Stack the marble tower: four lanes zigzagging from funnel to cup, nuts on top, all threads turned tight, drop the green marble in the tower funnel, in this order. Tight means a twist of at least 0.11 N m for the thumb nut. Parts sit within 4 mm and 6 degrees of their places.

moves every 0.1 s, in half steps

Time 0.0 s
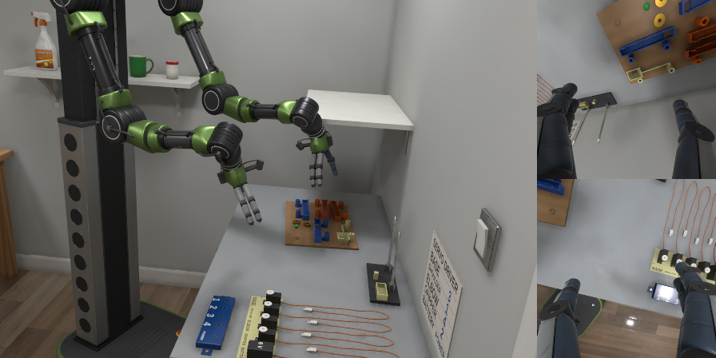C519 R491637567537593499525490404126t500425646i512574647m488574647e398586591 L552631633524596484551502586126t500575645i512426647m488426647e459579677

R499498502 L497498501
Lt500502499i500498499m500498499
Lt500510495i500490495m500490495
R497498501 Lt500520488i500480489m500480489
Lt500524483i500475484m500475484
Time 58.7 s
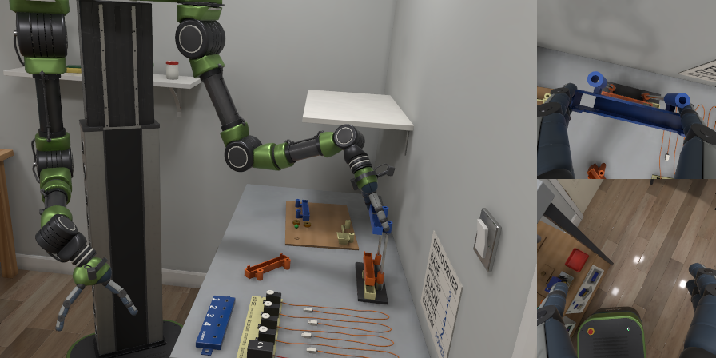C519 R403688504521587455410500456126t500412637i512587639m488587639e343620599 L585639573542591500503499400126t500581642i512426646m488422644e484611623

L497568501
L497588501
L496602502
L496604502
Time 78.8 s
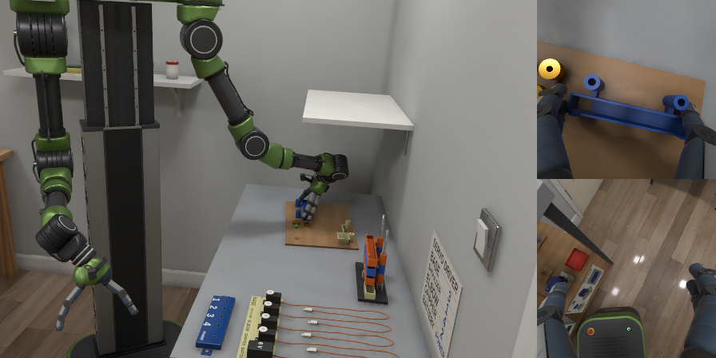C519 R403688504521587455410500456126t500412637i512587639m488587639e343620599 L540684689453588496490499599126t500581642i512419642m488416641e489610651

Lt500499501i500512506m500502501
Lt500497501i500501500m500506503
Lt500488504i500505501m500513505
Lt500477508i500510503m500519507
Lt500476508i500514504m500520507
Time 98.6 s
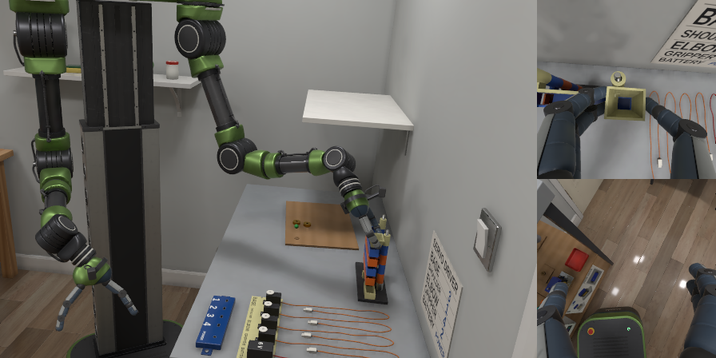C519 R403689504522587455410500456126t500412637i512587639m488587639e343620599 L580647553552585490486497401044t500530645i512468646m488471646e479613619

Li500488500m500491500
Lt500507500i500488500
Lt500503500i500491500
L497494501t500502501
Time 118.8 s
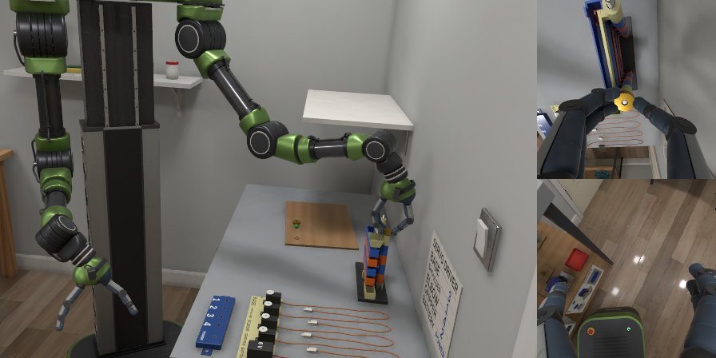C519 R403688504521587455410500456126t500412637i512587639m488587639e343620600 L588640555493600503594507466017t500517644i512484646m488482646e502594604

L497496501499492502500t500496499i500503499m500504499
L497496501500486500500t500501500i500499500m500499500
L497496501500476500500t500502500i500498500m500498500
L496496502500446500500t500503500i500497500m500498500
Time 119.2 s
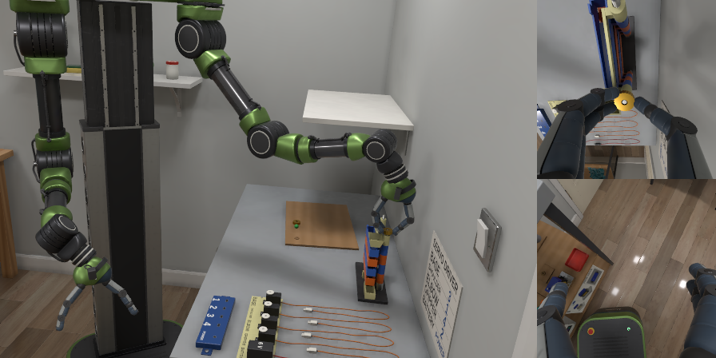C519 R403688504521587455410500456126t500412637i512587639m488587639e343620600 L588640555492600502596508473021t500519644i512482646m488480646e502594604

L495496504500416500500
L497496505500396500500
L498498506501388498500
L497498505503386499500
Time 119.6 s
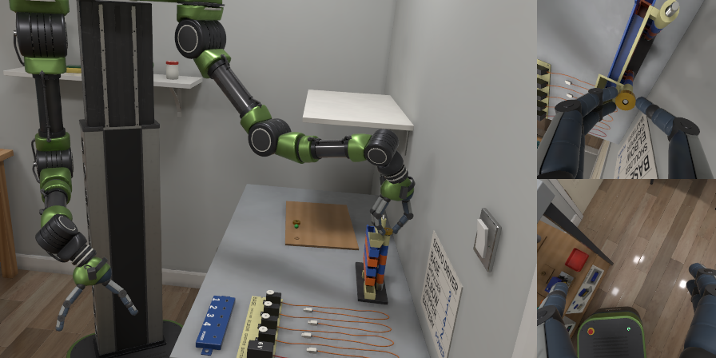C519 R403689504521587455410500456126t500412637i512587639m488587639e343620600 L588640556492600497595509529025t500521644i512480646m488479646e504591600

L495496504503386499500
L495496504500386500500t500501500i500499500m500499500
L495496504500386500500t500502501i500498501
L495496504500386500500t500503501i500497501m500498500
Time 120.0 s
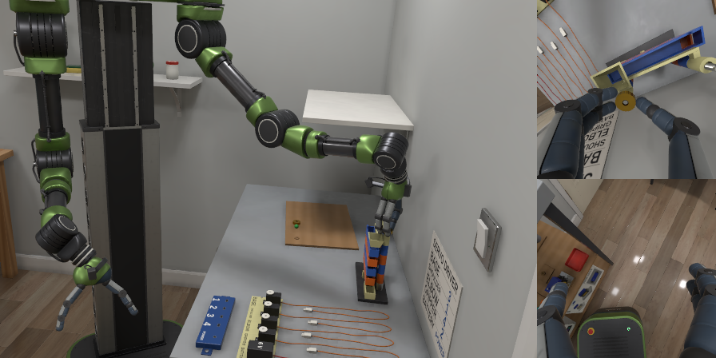C519 R403689504521587455410500456126t500412637i512587639m488587639e343620600 L588640556496600492554509584026t500522644i512479646m488478646e509582595

L495496504503394499500
L495496504503426499500
L495496504502462501500
hold
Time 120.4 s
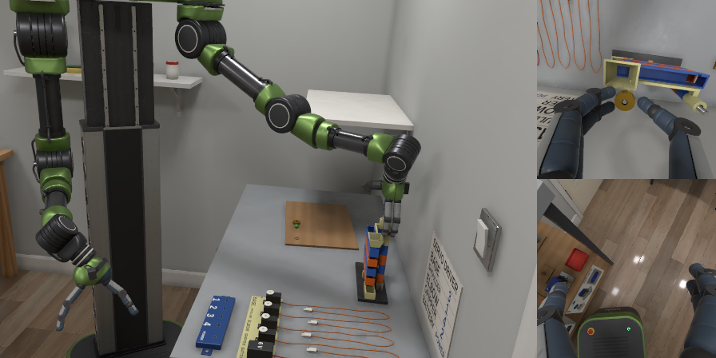C519 R403689504521587455410500456126t500412637i512587639m488587639e343620600 L588640556500600492508508599030t500524645i512477647m488477646e515571591

hold
hold
L496494502498504499500t500497500i500505500m500504500
L496494502498506499500t500489500i500512500m500512500
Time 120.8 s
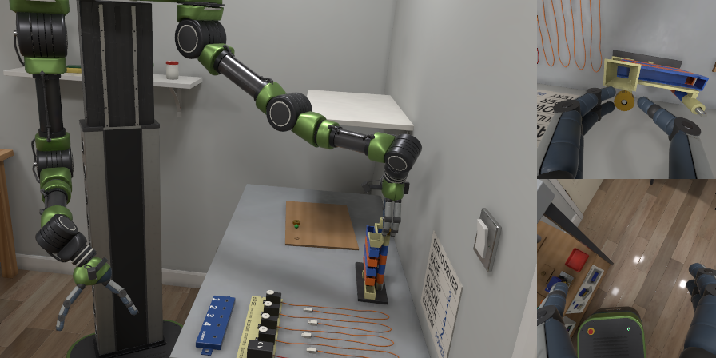C519 R403688504521587455410500456126t500412637i512587639m488587639e343620600 L588640556500600492507508599029t500524645i512477647m488477646e515570591

L496496502
L496498502500512500500t500499499i500502499m500501499
L499498502500544500500t500496497i500505497m500504497
L499500502500580500500t500488494i500510495m500509495
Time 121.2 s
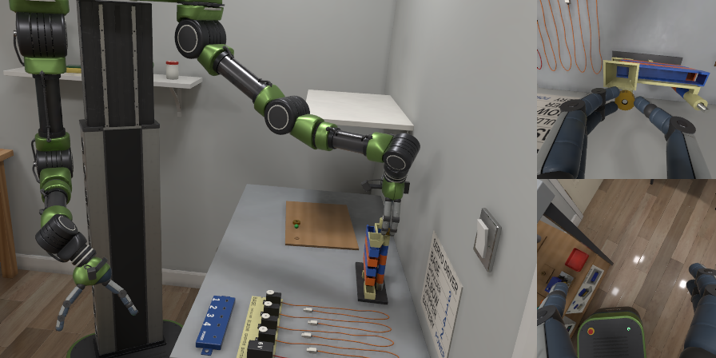C519 R403689504521587455410500456126t500412637i512587639m488587639e343620600 L588640556499600492513508599020t500519645i512482648m488481647e514573592

L500498500501606498500t500484493i500513494m500513495
L499496502501616498500
L500496500501618498500t500484494i500514495m500513496
L498496499499618497500
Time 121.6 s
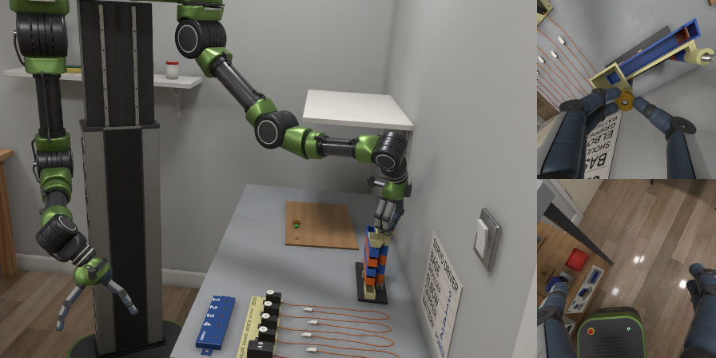C519 R403688504521587455410500456126t500412637i512587639m488587639e343620600 L588640556493600495575509566017t500517644i512484646m488483646e507585597

L498496499499618497500
L498496499498618499500
L498496499500618500500
L497496498498610499500
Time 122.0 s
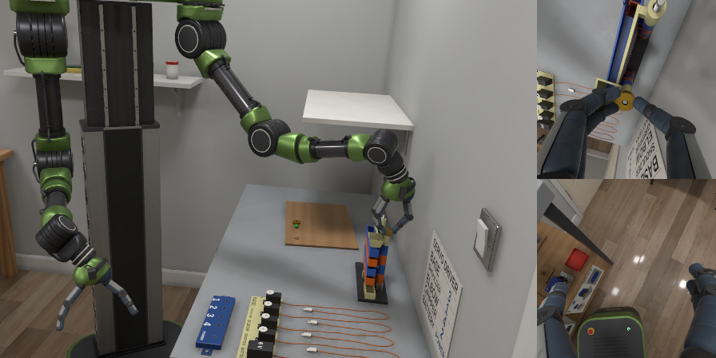C519 R403688504521587455410500456126t500412637i512587639m488587639e343620600 L588640556491600499599509509017t500517644i512484646m488483646e503593602

L498496499499576497500
L497496501498538499500
L497496501498512499500
hold
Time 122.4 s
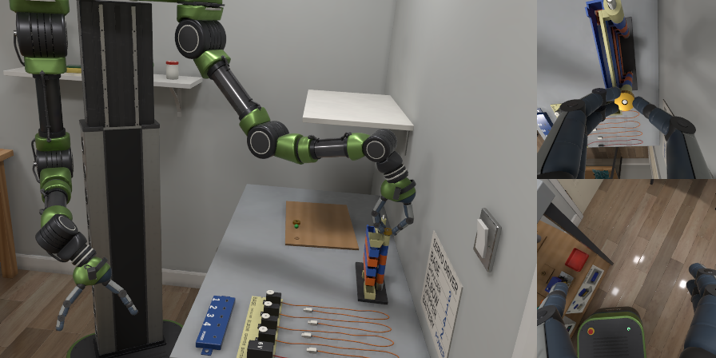C519 R403688504521587455410500456126t500412637i512587639m488587639e343620600 L588640555493600503594508467017t500517644i512484646m488483646e502594604

hold
L497496501500496500500t500488495i500510496m500510496
L496496502500492500500t500496499i500503499m500503499
L496496502500486500500t500501500i500499500m500499500
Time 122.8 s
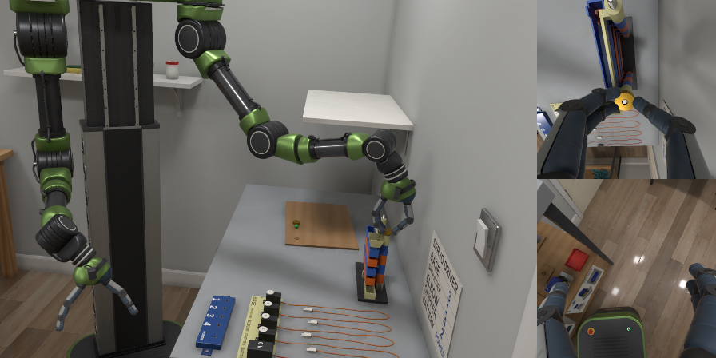C519 R403688504521587455410500456126t500412637i512587639m488587639e343620600 L588640555493600502595508468017t500517644i512483646m488482646e502594604

L496496502500474500500t500502500i500498500m500498500
L496496502500438500500t500503500i500497500m500497500
L497496505500398500500t500503500i500496500m500497500
L497496505500370500500m500497500
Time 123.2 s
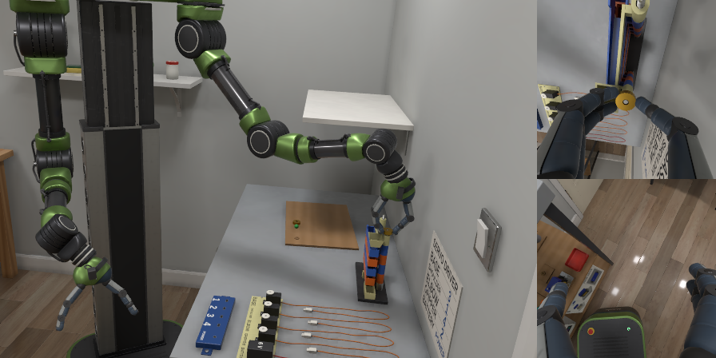C519 R403688504521587455410500456126t500412637i512587639m488587639e343620600 L588640556492600499600508501024t500521645i512480646m488480646e503593602

L497498505500360500500
L495498504501358498500i500498500
L495496504501358498500t500501500m500499500
L495496504502358501500t500502501m500499500
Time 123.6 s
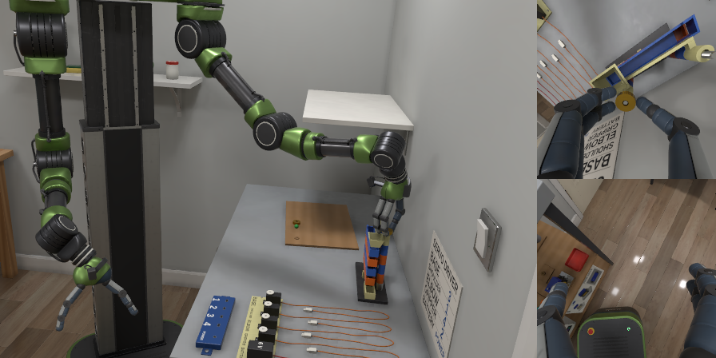C519 R403689504521587455410500456126t500412637i512587639m488587639e343620600 L588640556495600493564509576027t500522645i512478647m488478646e508584596

L495496504502366501500i500499500
L494496505503408499500t500502501
L494494505503454499500
L495496504
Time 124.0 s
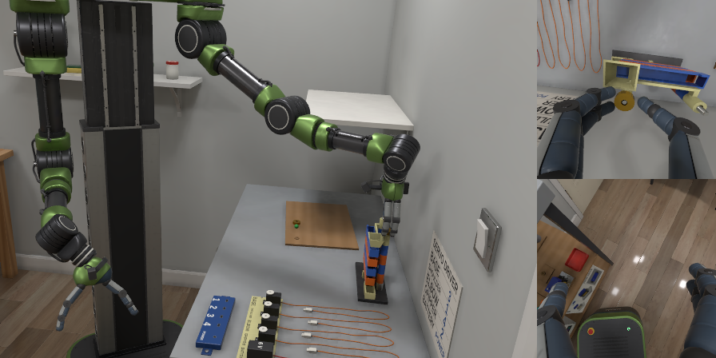C519 R403689504521587455410500456126t500412637i512587639m488587639e343620600 L587640556500600492508508599030t500524646i512477647m488477646e515572592

hold
hold
Lt500495500i500504500m500504500
L497498501499504502500t500488500i500512500m500512500
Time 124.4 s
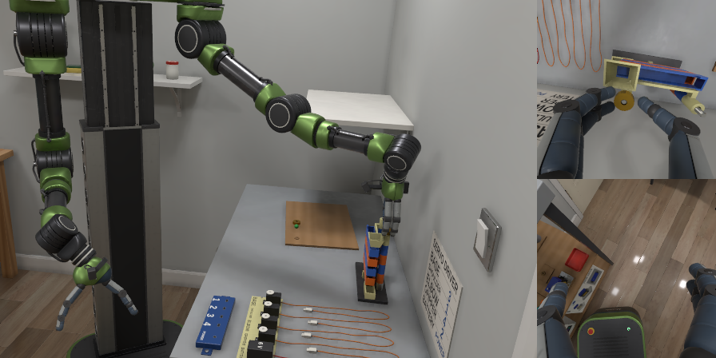C519 R403688504521587455410500456126t500412637i512587639m488587639e343620600 L587640556500600492507508599029t500524646i512477647m488477646e515571592

L497498501499506502500
L497498501500512500500t500496498i500503499m500502499
L499500502498544499500t500491494i500506496m500506496
L499500502498580499500t500484491i500512494m500511494
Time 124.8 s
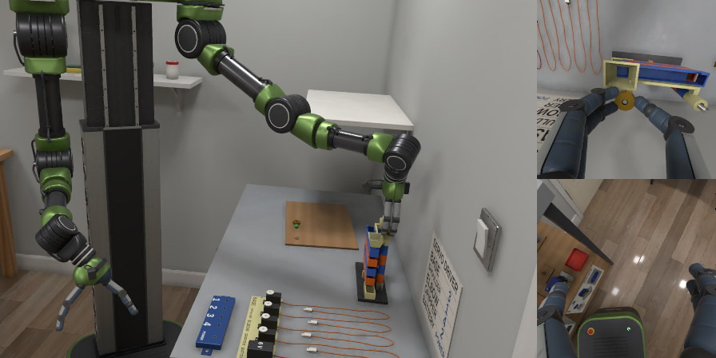C519 R403688504521587455410500456126t500412637i512587639m488587639e343620600 L588640556499600492512508599020t500519646i512482647m488482647e514572592

L499498502498606499500t500483492i500513494m500512495
L500496500501616498500t500483493i500513495m500513496
L498496499501618498500
L498496499499618497500
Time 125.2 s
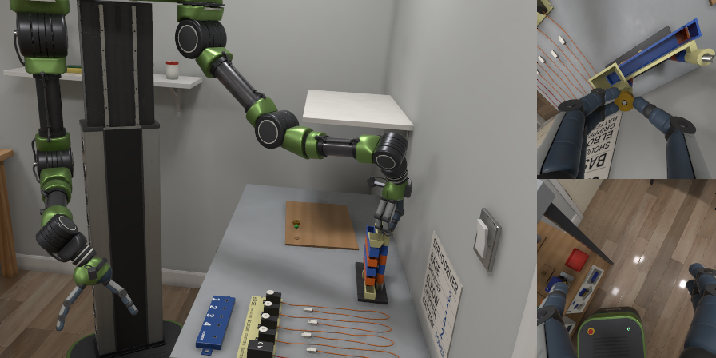C519 R403688504521587455410500456126t500412637i512587639m488587639e343620600 L588640556493600494575509566017t500517644i512483646m488483646e507585597

L498496499499618497500
L498496499499618497500
L497496498498618499500
L497496498498610499500
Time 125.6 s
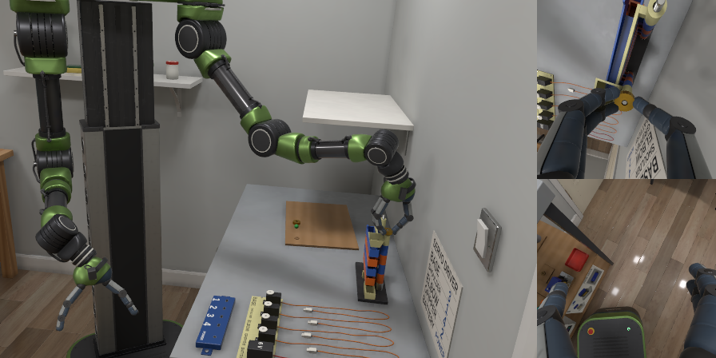C519 R403688504521587455410500456126t500412637i512587639m488587639e343620600 L588640556491600499599509509017t500517644i512483646m488483646e503593602

L497496498498576499500
L497496501498538499500
hold
hold
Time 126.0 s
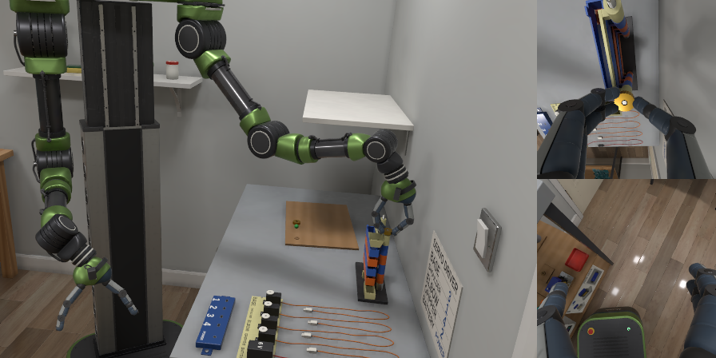C519 R403688504521587455410500456126t500412637i512587639m488587639e343620600 L588640555492600503594508467017t500517644i512483646m488483646e502594604

hold
L497496501500496500500t500488496i500510497m500510497
L496496502500490500500t500496499i500503499m500503499
L496496502500484500500t500501500i500499500m500499500
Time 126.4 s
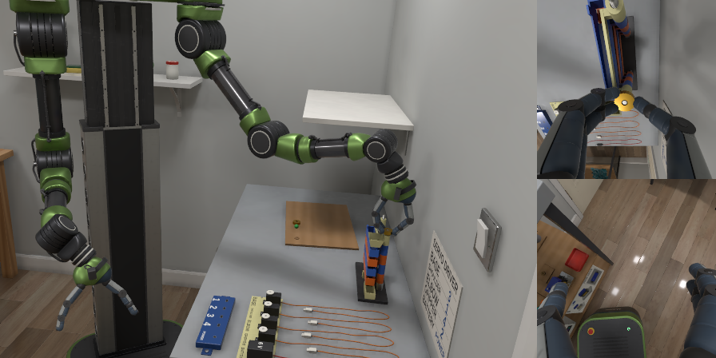C519 R403688504521587455410500456126t500412637i512587639m488587639e343620600 L588640555492600502595508470019t500518645i512482646m488482646e503594604

L496496502500474500500t500502500i500498500m500498500
L496496502500438500500t500503500i500497500m500497500
L495496504500400500500i500497500m500497500
L497496505500372500500
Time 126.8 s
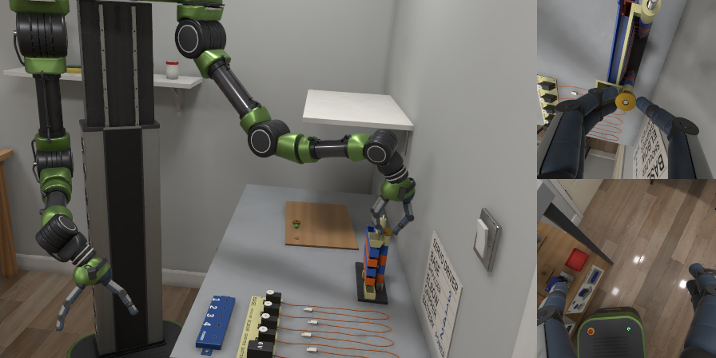C519 R403688504521587455410500456126t500412637i512587639m488587639e343620600 L588640556491600498599509512025t500521645i512479646m488479646e503593602

L497496505501362498500t500500499
L495496504503358499500m500499500
L495498504503358499500t500502500i500499500m500499500
L495498504502358501500t500502501m500499500
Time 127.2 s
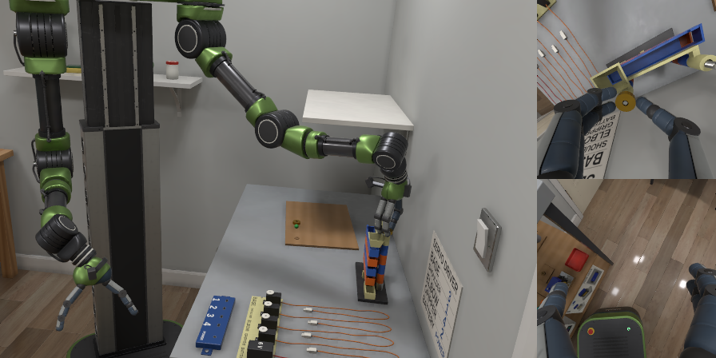C519 R403689504521587455410500456126t500412637i512587639m488587639e343620600 L588640556494600492564509576027t500522644i512478646m488478646e508584596

L495496504503366499500i500499500m500499500
L494494505503406499500t500502501i500499500m500499500
hold
hold
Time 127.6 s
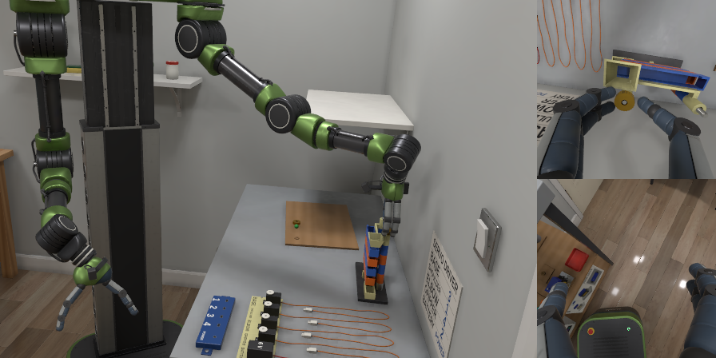C519 R403689504521587455410500456126t500412637i512587639m488587639e343620600 L587640556500600492507508599030t500524645i512477646m488477646e515571592

hold
hold
L499498502500502500500t500496500i500503500m500504500
L499498502500504500500t500488500i500511500m500512500
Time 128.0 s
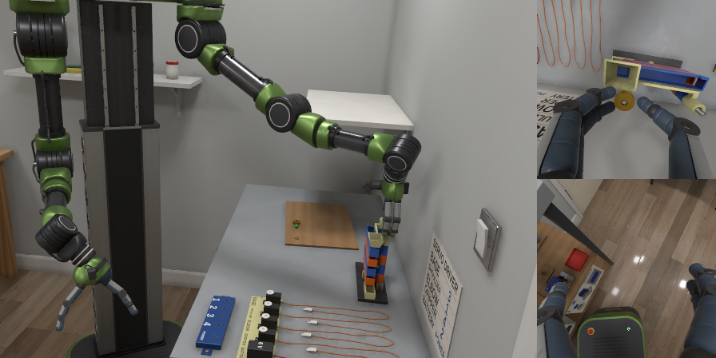C519 R403688504521587455410500456126t500412637i512587639m488587639e343620600 L588640556500600492507508599027t500523645i512478646m488478646e515571592

L499498502500506500500
L496496502500512500500t500499500i500501500m500501500
L496498502500544500500t500494496i500504497m500504497
L499500502500580500500t500487493i500510495m500510495
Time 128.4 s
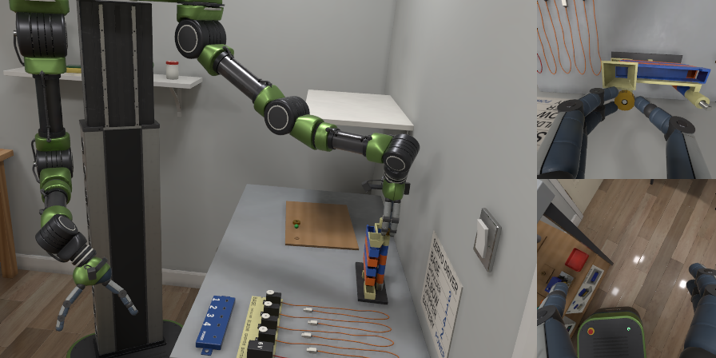C519 R403689504521587455410500456126t500412637i512587639m488587639e343620600 L588640556499600492517508598021t500519646i512480647m488482647e514573592

L500498500500606500500t500486493i500511495m500511495
L500496500500616500500t500486494i500512496m500511496
L498496499499618497500t500486494i500513496m500511496
L498496499499618497500t500484493i500514495m500513495
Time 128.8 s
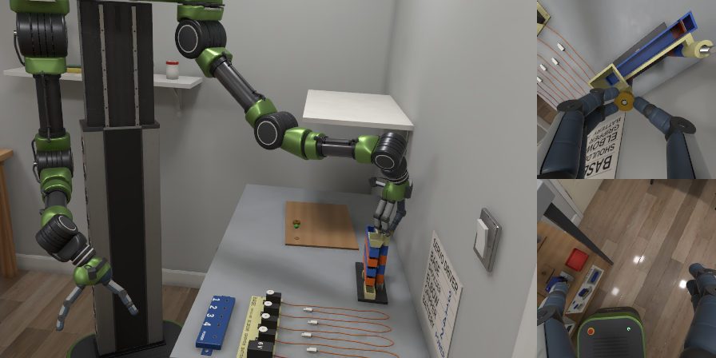C519 R403688504521587455410500456126t500412637i512587639m488587639e343620600 L588640556493600495580509559018t500517644i512482646m488483646e507585597

L498496499498618499500
L498496499498618499500
L496494499498618499500
L496494499498612499500
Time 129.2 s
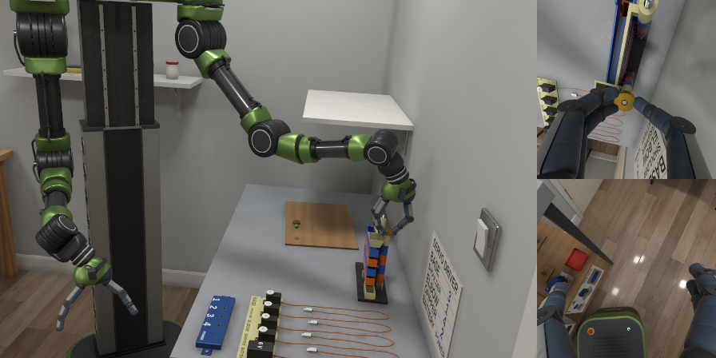C519 R403689504521587455410500456126t500412637i512587639m488587639e343620600 L588640555491600501599509491018t500517644i512482646m488483646e503592602

L497494501497578498500
hold
L497494501498512499500
hold
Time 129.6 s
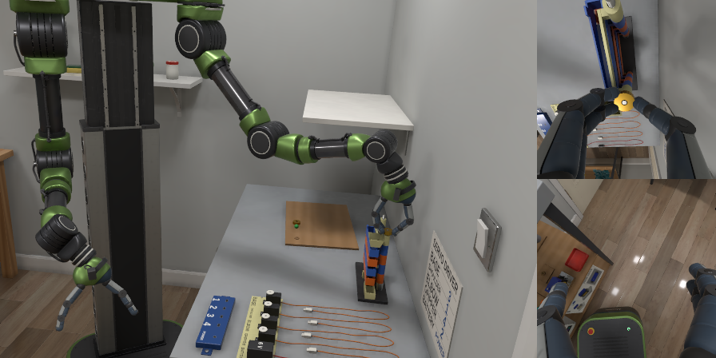C519 R403688504521587455410500456126t500412637i512587639m488587639e343620600 L588640555492600503594508466018t500517644i512482646m488483646e502594604

hold
L496494502499496502500t500488496i500511497m500510497
L496494502500492500500t500496499i500504499m500503499
L498494503500486500500t500501500i500499500m500499500
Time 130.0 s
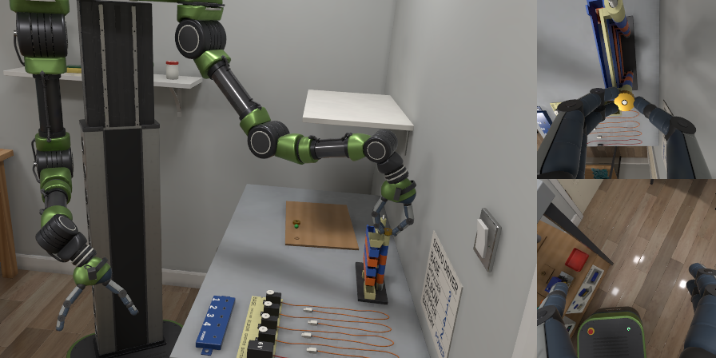C519 R403688504521587455410500456126t500412637i512587639m488587639e343620600 L588640555492600502595508469019t500518645i512481646m488482646e503594604

L498496503500474500500t500502500i500498500m500498500
L497496505500436500500t500503500i500497500m500497500
L497496505500398500500
L495496504500372500500
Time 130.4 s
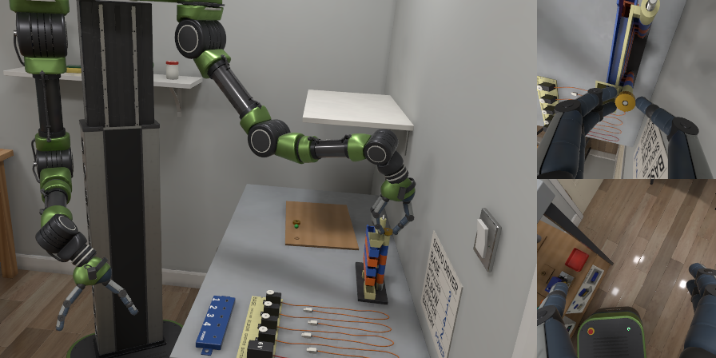C519 R403688504522587455410500456126t500412637i512587639m488587639e343620600 L588640556491600499600509501025t500521645i512479646m488480646e503593602

L495496504501362498500m500499500
L496496502503358499500
L495498504503356499500t500501500m500499500
L495498504503358499500m500499500
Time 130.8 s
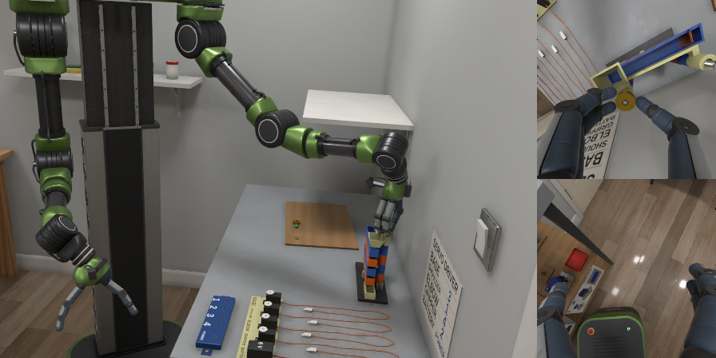C519 R403689504521587455410500456126t500412637i512587639m488587639e343620600 L588640556494600493564509576026t500522645i512478646m488479646e508583596

L494498505503366499500t500502500i500499500m500498500
L494494505503406499500
Lt500502500
Li500499500
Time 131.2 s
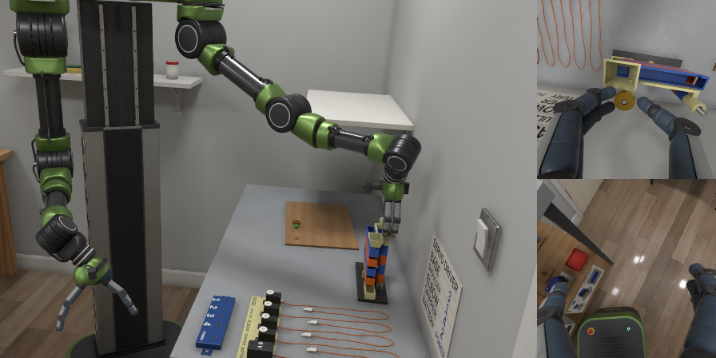C519 R403689504521587455410500456126t500412637i512587639m488587639e343620600 L588640556500600492507508599030t500524645i512477646m488477646e515571592

hold
hold
L497498501500502500500t500497500i500504500m500504500
L497498501500504500500t500489500i500512500m500511500
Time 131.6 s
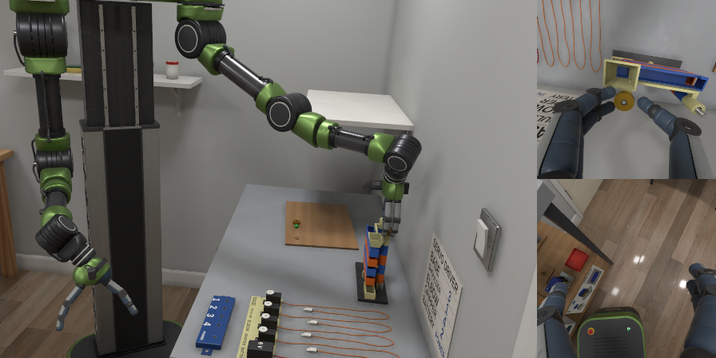C519 R403688504521587455410500456126t500412637i512587639m488587639e343620600 L587640556499600492507508599028t500523645i512478646m488478646e516570591

L497498501500506500500m500511500
L496496502500512500500t500498501i500501500m500501500
L498498503498544499500t500497497i500503497m500504497
L499500502497580501500t500489494i500509495m500509495
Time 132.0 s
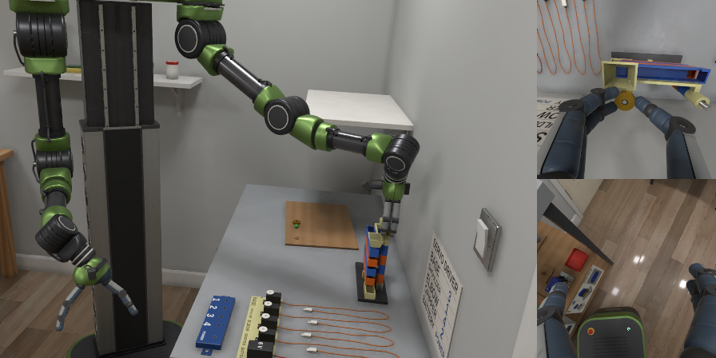C519 R403689504521587455410500456126t500412637i512587639m488587639e343620600 L588640556498600492523509597020t500519645i512482646m488481646e514572592

L500498500498606499500t500484492i500513494m500513494
L500496500500616500500
L500496500499618497500t500484494i500513496m500514496
L500494500499618497500t500485494m500514495
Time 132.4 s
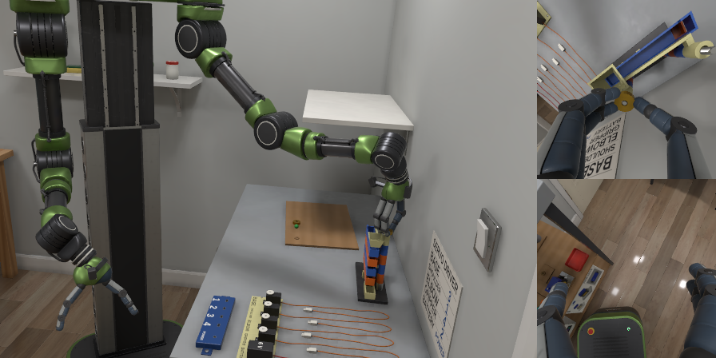C519 R403688504521587455410500456126t500412637i512587639m488587639e343620600 L588640556492600495580509559018t500517644i512483646m488482646e507585597

L498494499499618497500
L498496499499618497500
L497496498498618499500
L497496498498610499500
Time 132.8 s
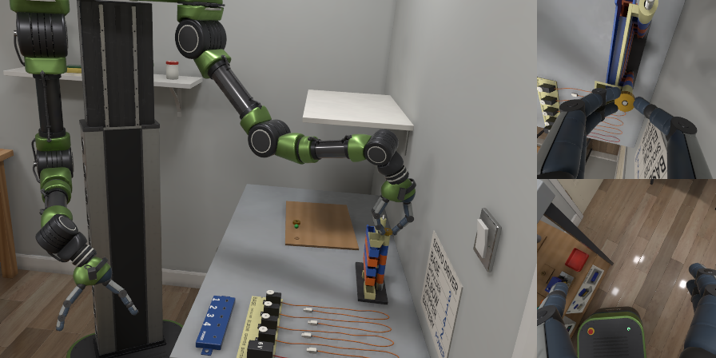C519 R403688504521587455410500456126t500412637i512587639m488587639e343620600 L588640556491600501599509491018t500518644i512484646m488482646e503593602

L498496499498576499500
L497496501498538499500
Lt500490497i500508497m500510497
hold
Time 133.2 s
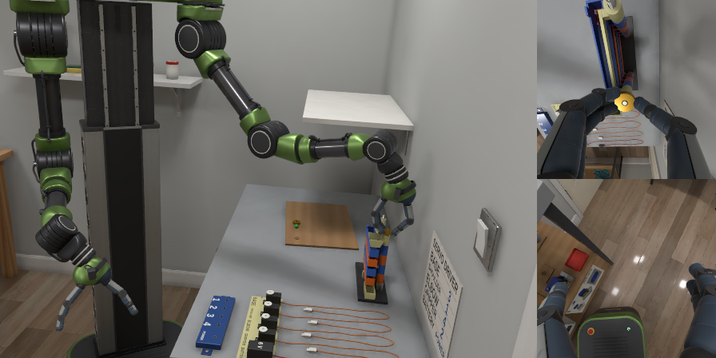C519 R403688504521587455410500456126t500412637i512587639m488587639e343620600 L588640555492600502594509467018t500518644i512484646m488482646e503594604

hold
L497496501500496500500t500492497i500506498m500507498
L497496501500492500500t500497499i500502499m500503499
L497496501500486500500t500501500i500499500m500499500
L497496501500474500500t500502500i500498500m500498500
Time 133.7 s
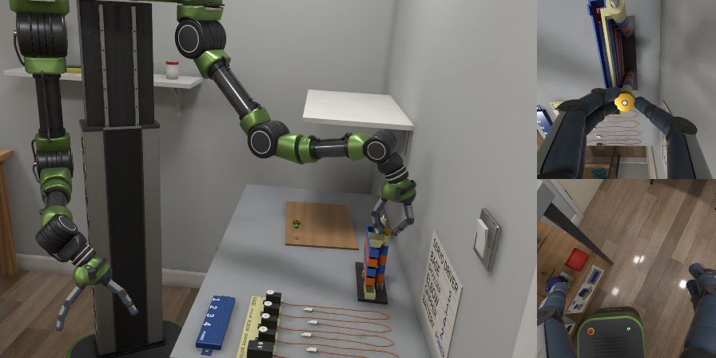C519 R403688504521587455410500456126t500412637i512587639m488587639e343620600 L588640555492600502595509470020t500519644i512483646m488481646e503594604

L496496502500438500500t500503500i500497500m500497500
L495496504500398500500
L497496505503370499500t500502500
L497496505503360499500i500497500m500499500
